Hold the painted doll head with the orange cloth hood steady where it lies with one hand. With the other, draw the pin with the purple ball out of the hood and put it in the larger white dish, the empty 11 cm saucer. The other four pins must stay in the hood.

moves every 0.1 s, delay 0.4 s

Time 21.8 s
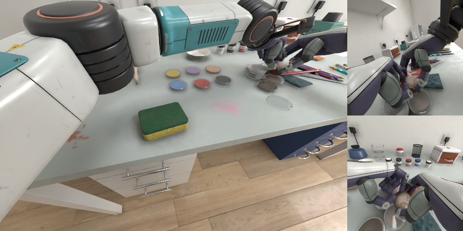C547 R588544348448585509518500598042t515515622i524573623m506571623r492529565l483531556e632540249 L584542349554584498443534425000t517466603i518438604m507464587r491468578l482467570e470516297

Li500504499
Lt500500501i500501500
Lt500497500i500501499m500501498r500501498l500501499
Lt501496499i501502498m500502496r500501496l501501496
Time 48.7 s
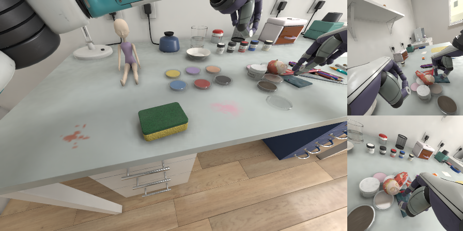C547 R595542339477597511543500590000t515534622i516562622m506537587r491532578l482532570e633538249 L556522350554584498443534425000t517460604i520448602m507466578r492470571l483469563e444505296

R498511500
R499510500
R499507500
R498505501
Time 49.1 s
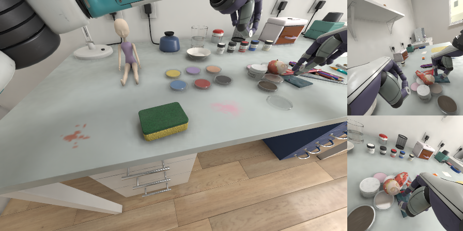C547 R595543339477597511543500590001t515534622i516562622m506537587r491532578l482532570e633538249 L556522350554584498443534425000t517460604i520448602m507466578r492470571l483469563e444505296

R499503500 Li501500499
Lt501499499
R499499500 L499499500
R499499500 Li500501500
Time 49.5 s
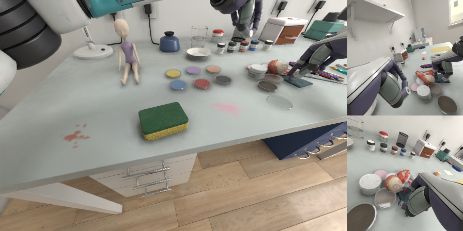C547 R595547339477597511543500590001t515534622i516562622m506537587r491532578l482532570e633540248 L556522350554584498443534425000t517460604i520448602m507466578r492470571l483469563e444506296

Lt500498499
hold
Rt499504500i500497499
Rt500505500i501495499
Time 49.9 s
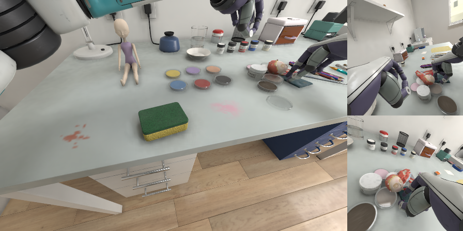C547 R594548339477597511543500590001t515534622i516562622m506537587r491532578l482532570e633540248 L556522350554584498443534425000t517459603i521448601m507466578r492470571l483469563e444505296

Rt500505500i501497499
Rt500505500i499504501 Lt501498499i500502499
Rt500504500
Rt500504500i499505501
Rt500504500i500499500
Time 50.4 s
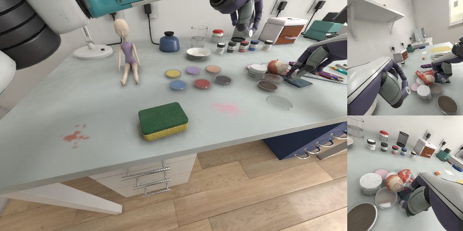C547 R594548339477597511543500590000t515537622i517558621m506537587r491532578l482532570e633540248 L556522350554584498443534425000t517459603i521448602m507466578r492470571l483469563e444506296

Ri501496499m500499500
Ri501495499
hold
R500500500i499504501 L500500500
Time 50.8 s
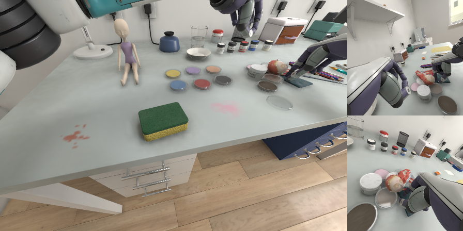C547 R594548339477597511543500590000t515540622i516563622m506537587r491532578l482532570e633540248 L556522350554584498443534425000t517459603i520448601m507466578r492470571l483469563e444505296

R499499501 L499500500
Ri499503501
R499499500i500497500 L499499500i500501499
R500500499i501496499 L500499499
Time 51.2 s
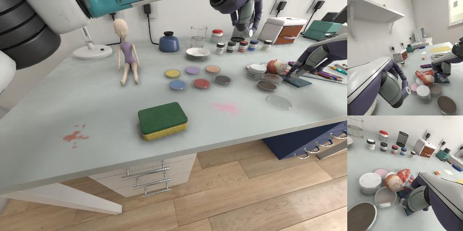C547 R594548339477597511543500590000t516540623i517558621m506537587r491532578l482532570e633540248 L556522350554584498443534425000t517459603i520448601m507466578r492470571l483469563e444505296

Ri501495499 Lt500499499
R501499499 L501499499i500501500
R501499499i499505501
Ri499503501
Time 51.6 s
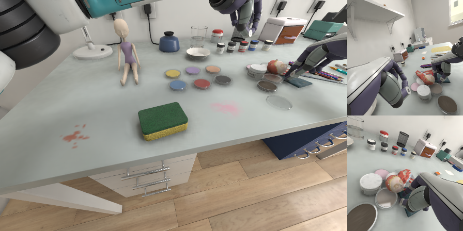C547 R594548339477597511543500590000t516540623i516561622m506537587r491532578l482532570e633540248 L555522350554584498444534425000t517459603i520448601m507466578r492470571l483469563e443506296

Ri500499500
hold
Ri501496499
Ri501496499
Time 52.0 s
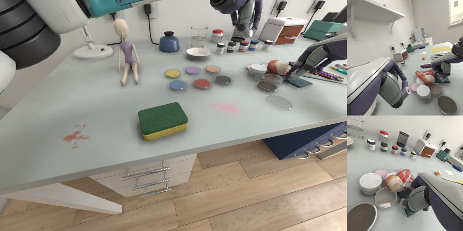C547 R594548339477597511543500590000t516540623i516560622m506537587r491532578l482532570e633540248 L556522350554584498443534425000t517460603i520448602m507466578r492470571l483469563e444505296

hold
Ri500499500 Lt501497499i500502499
L500499499
R500500500i500499500
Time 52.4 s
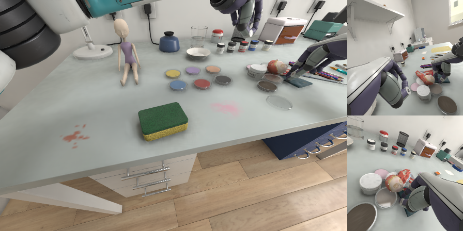C547 R594548339477597511543500590000t516540623i517557621m506537587r491532578l482532570e633540248 L556522350554584498443534425000t517460603i520448602m507466578r492470571l483469563e444505296

R501500499t500504498i499500500
Rt500508497i500496499m500498497r500499497l501500498 Lt500498499i500501499
R501499499m500498496r501499496l501500497
Rm500498496l502500497
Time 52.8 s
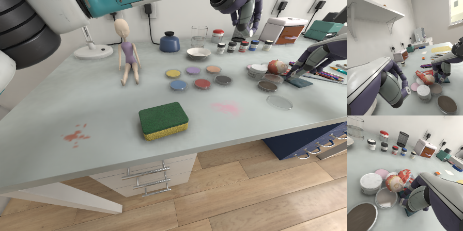C547 R595548339477597511543500590000t516540623i517555621m506537587r491532578l482532570e633540248 L556522350554584498443534425000t517459603i520448602m507466578r492470571l483469563e444505296

Rm501498496r500499496l501500497
Rt500507498m501498496r500499496l501500497
R499497500m501498496r500499496
R499493500499500499500m500498496r500499496
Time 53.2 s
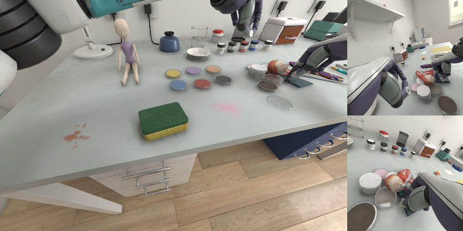C547 R595548339477597511543500590000t516542622i517554620m506537586r491531576l482532568e633541248 L556522350554584498443534425000t517459604i520448601m507466578r492470571l483469563e444506296

R500488500497500495500i501497499m500498496
R500486499495500491500
R500485499495500488500m500498497l501500500
R501486499495500488500m500498497
R501491500496500493500
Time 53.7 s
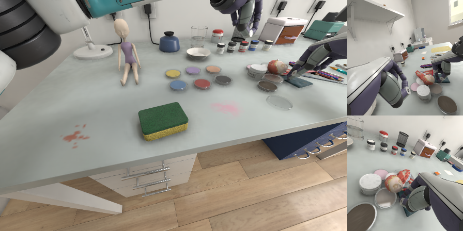C547 R595547339477597511543500590000t516542623i517554620m506536583r492530572l483531564e633539248 L556522350554584498443534425000t517459603i520448601m507466578r492470571l483469563e444506296

R500496500
Rm501498497 L500499499
R499500499
R499500500
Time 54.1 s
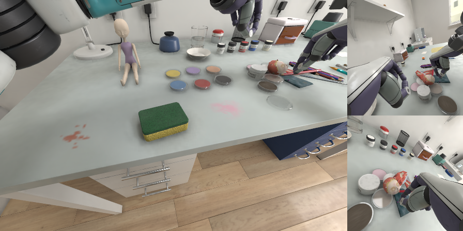C547 R596541338493600503543500590000t516542623i518554620m506536581r492530571l483531563e632531254 L556522350554584498443534425000t517459603i520448601m507466578r492470571l483469563e444505296

R500499500i500497499m500499498
Rt499501500i499504501 Lt501499499
Rt498484503i498521503m500499500r499500500
R500499499t499468504i498539501m500500502r500501503l500500502
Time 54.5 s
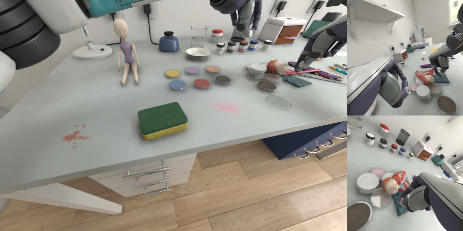C547 R596540339495600502543501590000t516542623i518554620m507535581r492530571l483531563e632529256 L556522350554584498444534425000t517459603i520448601m507466578r492470571l483469563e443505296

Rt498453499i499541498m500501503r500500504
R501499499t500462497r500500505l500500502 Lt500498499
Ri500516496m500501505r500501503l500501502
Rt502489497i500507498r500501503l500501506
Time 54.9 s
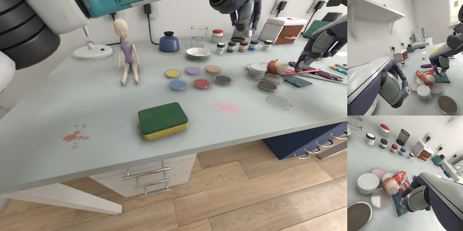C547 R595540339495600502543501590000t516540623i517559622m506535581r492530571l483531563e632529256 L555522350554584498444534425000t517460603i520448601m507466578r492470571l483469563e443506296

Rt501496499
Rt500500499i500498501
R500500499t499505500i500494502 L500499500
R500501499500501499500t499508500i500491503 L501500500
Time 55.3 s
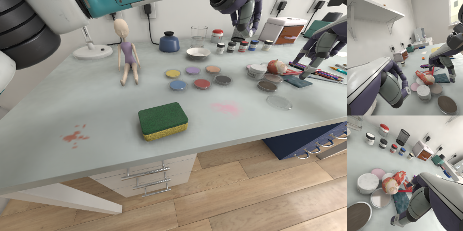C547 R596540339495600502543501590059t515494623i515600620m506536584r492530576l483531566e632529255 L556522350554584498443534425000t517460603i520448601m507466578r492470571l483469563e444506296

Rt500510500i500490502
R500500499t500510499i500490497
Rt500511493i500490492
R500500500t500511488i500490487
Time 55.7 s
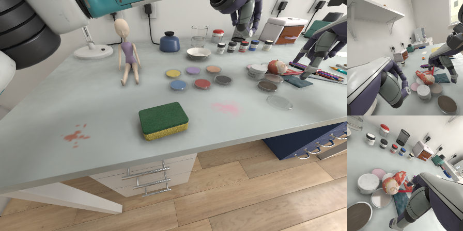C547 R596540338495600502543501590061t516492622i515601619m506536587r492531579l482532570e632529255 L556522350554584498443534425000t517460603i520448601m507466578r492470571l483469563e444506296

R500500500t500509487i501490487
R499501500t501509490i502490491 L499499500
Rt501509493i502490495 Lt501497499
Rt501510495i501491498
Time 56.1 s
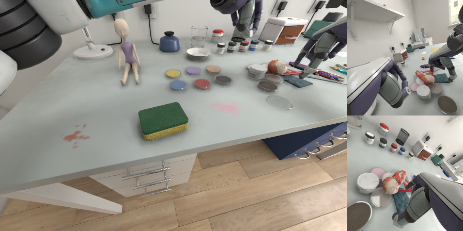C547 R596541338496600502544500590042t516505621i515588619m506536587r492531579l482532570e632529255 L556522350554584498443534425000t517460603i520448601m507466578r492470571l483469563e444506296

R500500499t501511497i501491499
R500501500t501511499i501490500 Lt500498499
R500501500t500510499i500496500
Rt500506500i500496500
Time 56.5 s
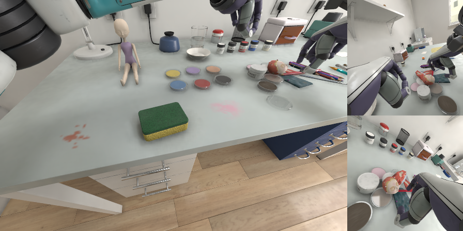C547 R596541338495600502544500590024t516517607i517575606m506536587r492531579l482532570e632529255 L556522350554584498443534425000t517460603i520448601m507466578r492470571l483469563e444506296

R500500499t500497499i500498499m500500499r500500498l500500499 Lt501499499
R500501499500499500500t500494500i500498500m500501500r500500499l500501500
R499502500499497497500t500498500i500499500
R498502501499495495500t500503500m500500501l500501501 L499500500
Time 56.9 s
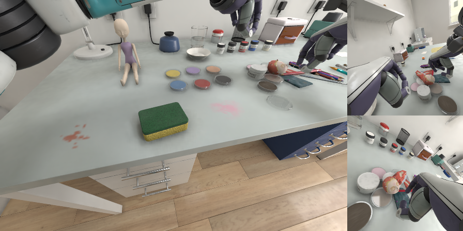C547 R596541339496600502544500590006t517530604i518564605m506536587r492531579l482532570e632529255 L556522350554584498443534425000t517459603i520448601m507466578r492470571l483469563e444506296

R498501500499496496500 Lt500498499
R499502500t500500499i500499499l500500501 L500499500
R500503500t501502499i501496498m500499497r500499497l500499499
R500503500t500501500i500500499m500500499r499500500l500500501
